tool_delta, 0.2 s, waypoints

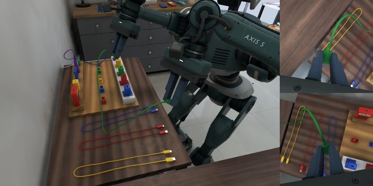R -88 299 615, -36 88 -30, -64 0 77, 11. L 82 308 366, -27 94 -22, -63 0 77, 15. Base. Camera 614, 0 62 79, 100 0 0

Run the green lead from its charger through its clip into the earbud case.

R500500500500499501489 L500500500500500500485 B500501500
